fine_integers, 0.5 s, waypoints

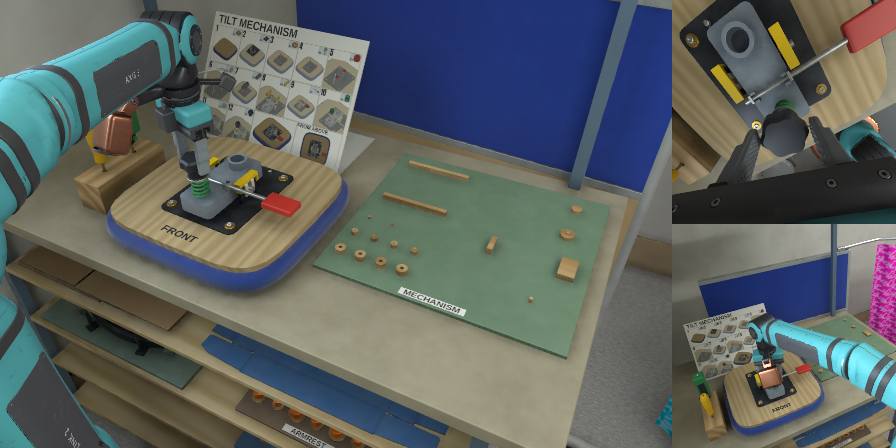R 512 -195 177, 0 0 -100, -88 -47 0, 59. Base. Camera -415 -235 739, 76 -18 -63, -25 -97 -1
51182,-19528,17745,26880,-16217,-2,5875,0,0,0

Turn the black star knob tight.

51146,-19596,17738,26876,-16256,11,4775,-1,-4,-2
